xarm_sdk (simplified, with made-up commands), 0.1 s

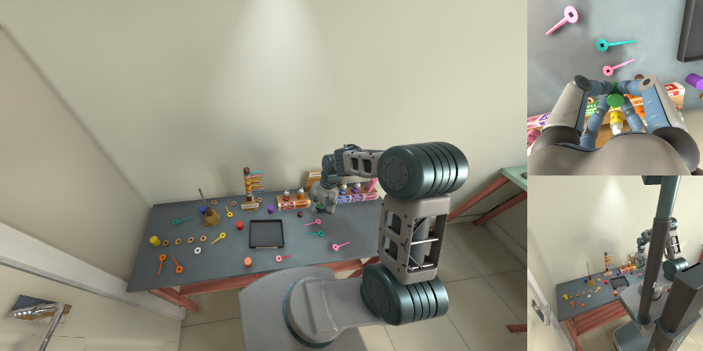R 395 -190 101, -1 0 -100, 92 39 0, 20, tips 0 -18 156, 19 0 156, 0 22 157, -21 0 156. Base. Camera 17 145 788, 66 -16 -73, -23 -97 0
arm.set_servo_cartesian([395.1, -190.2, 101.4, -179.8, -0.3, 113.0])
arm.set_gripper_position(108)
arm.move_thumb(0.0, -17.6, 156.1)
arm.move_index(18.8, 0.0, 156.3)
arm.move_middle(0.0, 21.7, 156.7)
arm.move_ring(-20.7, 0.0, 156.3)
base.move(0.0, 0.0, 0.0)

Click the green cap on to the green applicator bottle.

arm.set_servo_cartesian([428.7, -226.9, 119.3, -180.2, 0.0, 120.5])
arm.set_gripper_position(30)
arm.move_thumb(0.0, 18.2, 129.3)
arm.move_index(-29.6, 0.0, 110.8)
arm.move_middle(0.0, -29.1, 110.1)
arm.move_ring(28.8, 0.0, 109.9)
